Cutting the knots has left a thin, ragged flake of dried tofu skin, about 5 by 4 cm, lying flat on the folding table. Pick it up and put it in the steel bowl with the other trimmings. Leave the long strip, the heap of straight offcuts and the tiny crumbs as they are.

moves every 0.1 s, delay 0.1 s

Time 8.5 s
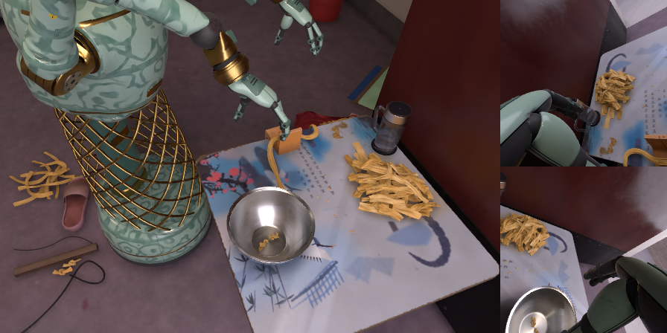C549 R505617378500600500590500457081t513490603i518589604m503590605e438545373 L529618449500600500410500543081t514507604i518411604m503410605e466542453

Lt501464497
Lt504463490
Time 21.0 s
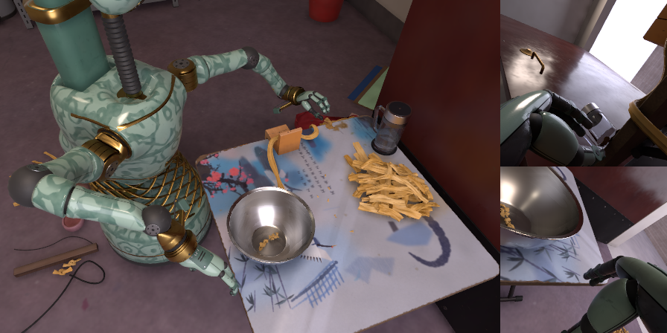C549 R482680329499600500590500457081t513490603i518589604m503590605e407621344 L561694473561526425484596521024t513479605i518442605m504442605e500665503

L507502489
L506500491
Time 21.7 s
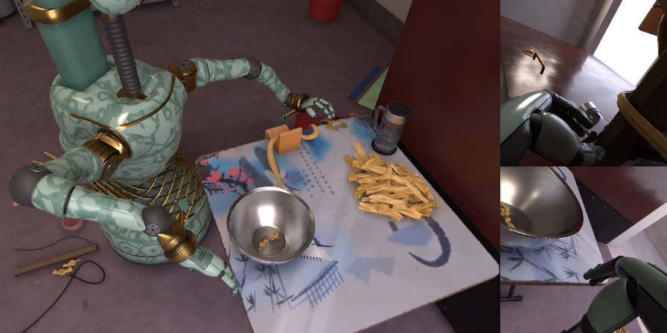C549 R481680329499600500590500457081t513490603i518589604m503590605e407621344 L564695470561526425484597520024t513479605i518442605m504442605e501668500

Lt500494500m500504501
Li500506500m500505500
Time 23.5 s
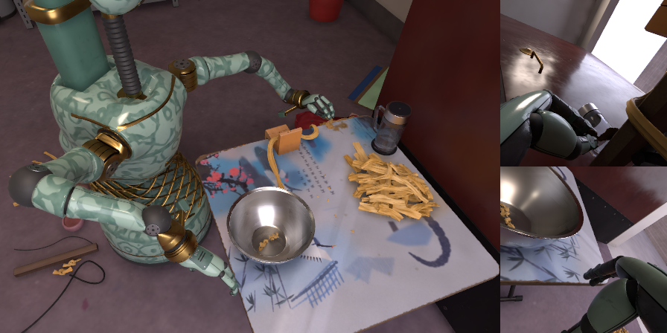C549 R481680329499600500590500457081t513490603i518589604m503590605e407621344 L565690469561530426481595524000t512465604i517456606m503456605e500660503

L501474493510500507500m500503498
L501474492511500508500
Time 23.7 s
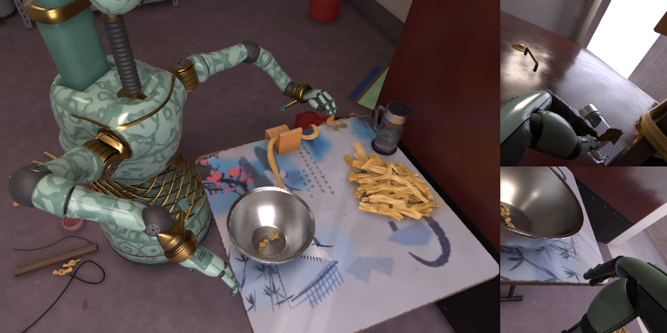C549 R481680329499600500590500457081t513490603i518589604m503590605e407621344 L565685468559539429475592530000t512465604i517456606m503456605e498652507

L502474492510500509500
L502474492510500509500e492467498
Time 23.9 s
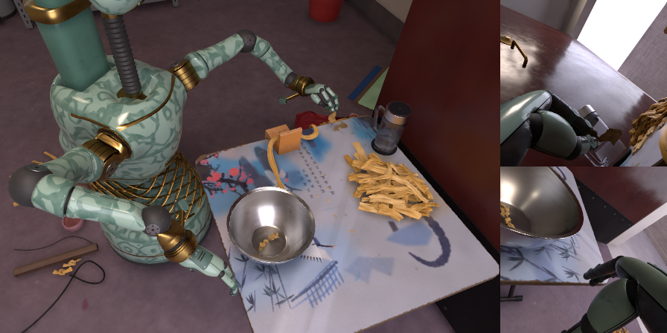C549 R481680329499600500590500457081t513490603i518589604m503590605e407621344 L565681467556546432471589536000t512465604i517456606m503456604e496648508

L502475493510500507500
L501484496506500504500
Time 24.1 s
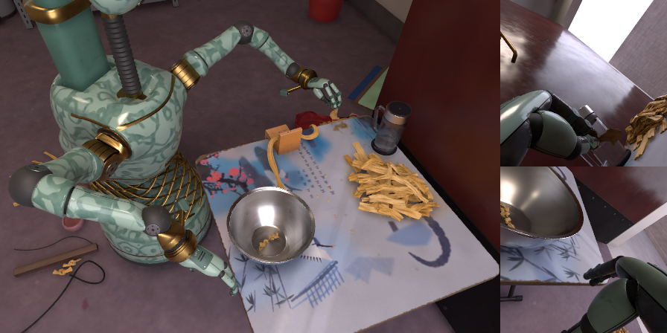C549 R481680329499600500590500457081t513490603i518589604m503590605e407621344 L566675465552557437464582544000t512465604i517456606m503456604e494638507

hold
L499499500
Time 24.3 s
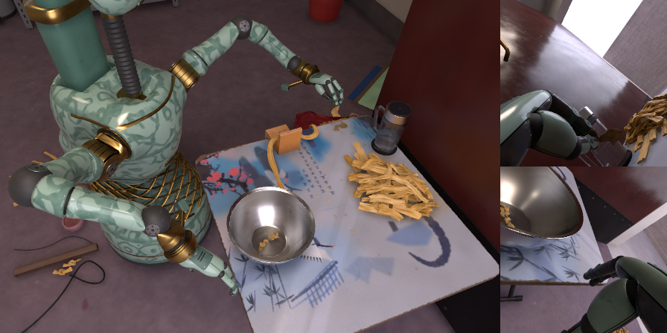C549 R481680329500600500590500457081t513490603i518589604m503590605e407621344 L566674464551559438463581546000t512465604i517456606m503456604e493636507

hold
hold
Le497507507
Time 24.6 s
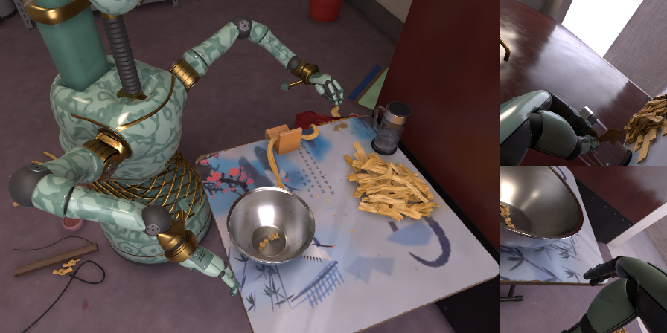C549 R481680329499600500590500457081t513490603i518589604m503590605e407621344 L566674464551559437463581545000t512465604i517456606m503456604e493636507

Le493514515
Le493517516
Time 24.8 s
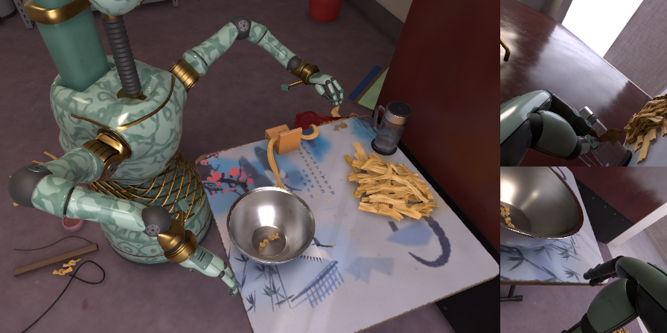C549 R481680329499600500590501457081t513490603i518589604m503590605e407622344 L566674464551559437463581545000t512465604i517456606m503456604e493637508

L499499500e493517514
Le494517511
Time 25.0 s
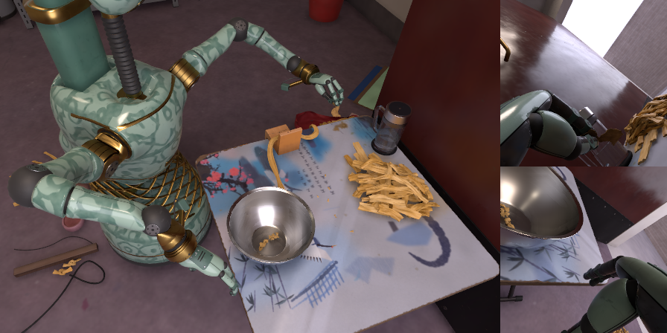C549 R481680329500600500590500457081t513490603i518589604m503590605e407621344 L566674464551559437463581545000t512465604i517456606m503456604e491641512

Le495517509
Le496515507
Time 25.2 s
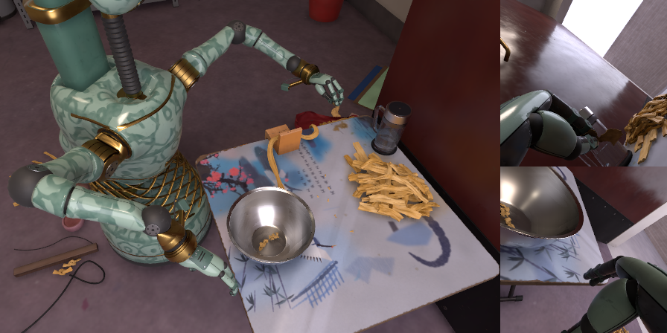C549 R481680329499600500590501457081t513490603i518589604m503590605e407622344 L566674464551559437463581545000t512465604i517456606m503456604e489647516

Le497513505
L499499500e498513504
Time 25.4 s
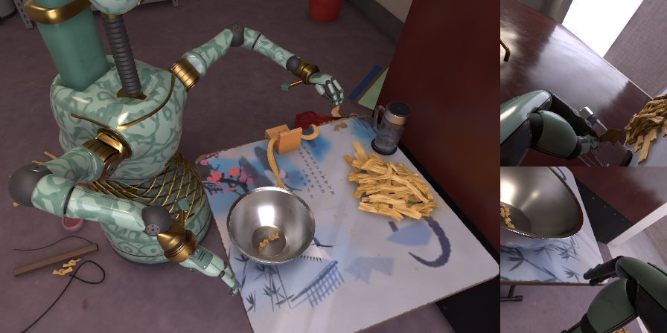C549 R481680329500600500590500457081t513490603i518589604m503590605e407621344 L566674464551559438463581545000t512465604i517456606m503456604e488648516

Le498511503
hold
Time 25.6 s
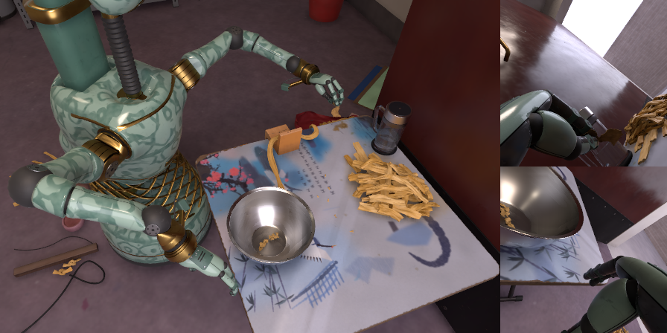C549 R481680329499600500590500457081t513490603i518589604m503590605e407622344 L566674464551559438463581545000t512465604i517456606m503456604e488651517

Le500507502
hold
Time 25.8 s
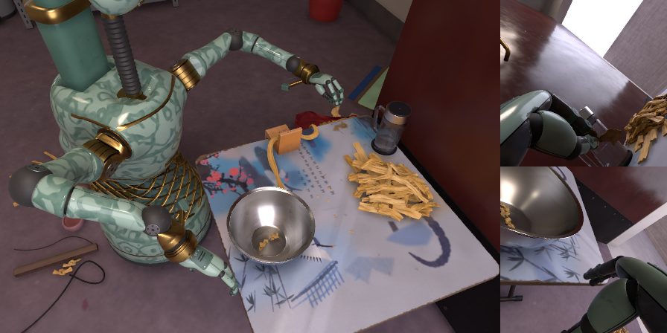C549 R481680329499600500590500457081t513490603i518589604m503590605e407622344 L566674464551559437463581545000t512465604i517456606m503456604e487653518

Re502500499 Le499507501
L496498495501500500500m501504498
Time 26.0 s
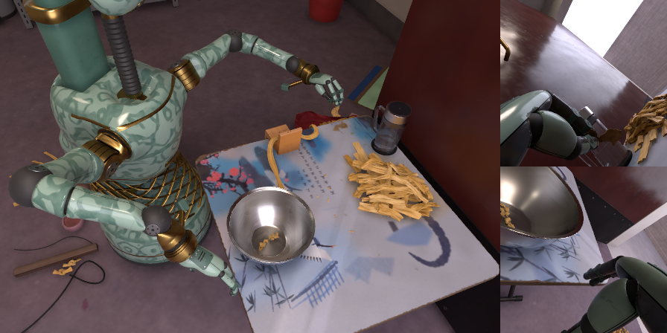C549 R481680329500600500590500457081t513490603i518589604m503590605e407622344 L566674464551559437463581545000t512465604i517456606m503456604e487654518

L491497486502500501500
L485493473503501502500
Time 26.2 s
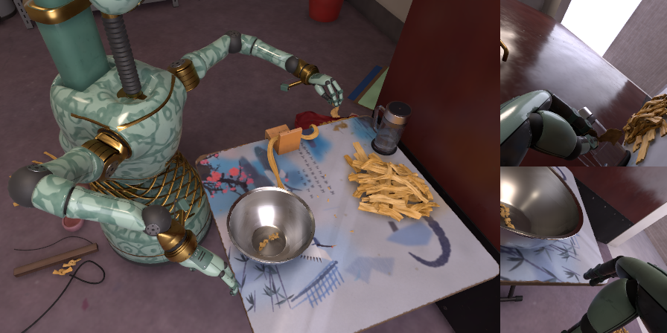C549 R482680329499600500590500457081t513490603i518589604m503590605e407622344 L565674463551560438462580546000t512465604i517456606m504456604e486656519

L479492464504501503500
L476492459505502503500
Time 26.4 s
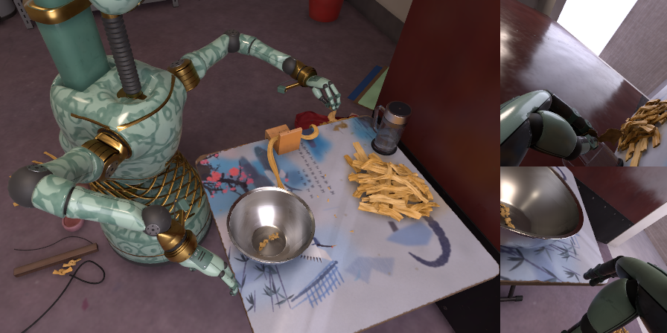C549 R481680329499600500590500457081t513490603i518589604m503590605e407622344 L560672454549563440460577549000t512466604i517456606m504456604e485655520

L476492457505502504500
L476492456505502504500
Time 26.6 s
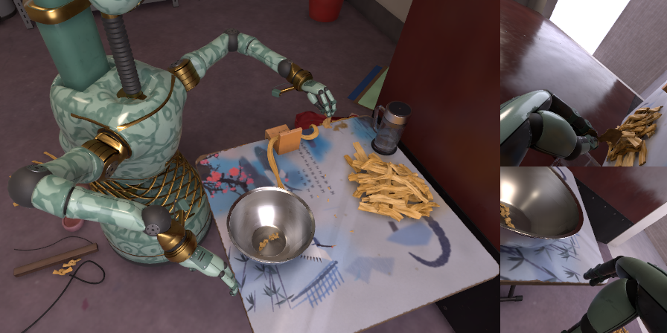C549 R481680329499600500590500457081t513490603i518589604m503590605e407622344 L556671447547566442459575552000t512466604i517456606m504456604e485654519

L475491457505502503500
L475492458505502503500
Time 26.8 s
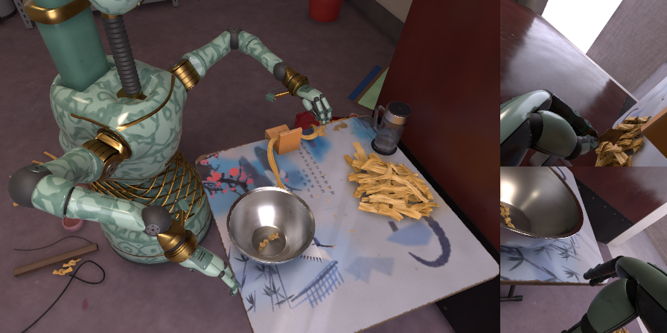C549 R481680329499600500590501457081t513490603i518589604m503590605e407622344 L550669435544571444457571556000t512466604i517456606m504456604e489649516

L475493458505502504500
L475493458504502504500
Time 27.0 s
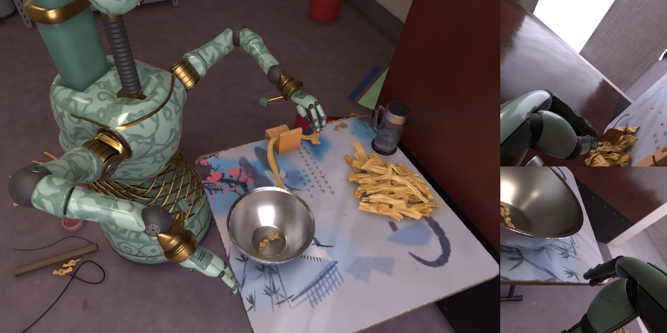C549 R481680329499600500590501457081t513490603i518589604m503590605e407622344 L546668428542573446456568559000t512466604i517456606m504456604e491646514

L475492458504502503500
L476492457504502503500
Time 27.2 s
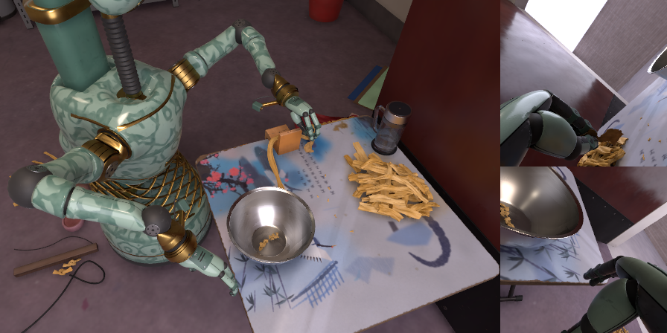C549 R481680329499600500590501457081t513490603i518589604m503590605e407622344 L540666418539576448455565562000t512466604i517456606m504456604e494641508

L476492457504502503500
L476493457504502503500
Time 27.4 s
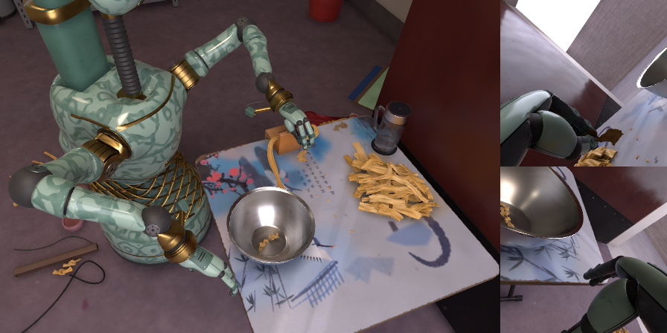C549 R481680328499600500590501457081t513490603i518589604m503590605e407622344 L534665406536580451454560565000t512466604i517456606m504456604e498632496

L476492458504502503500t502492498i500507497
L475493458504502503500
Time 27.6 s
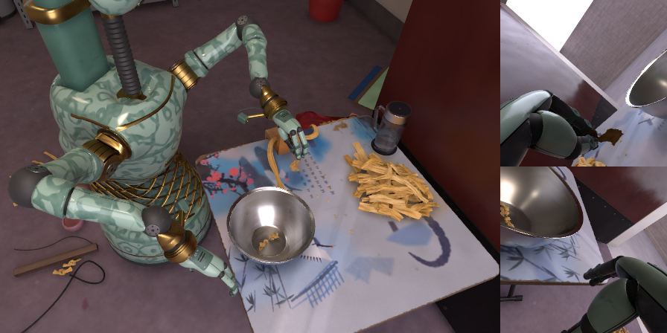C549 R481680328499600500590501457081t513490603i518589604m503590605e407622344 L530663399534582453454558567000t512466604i517456606m504456604e498629491

L475492458504502504500
L476493458505502504500
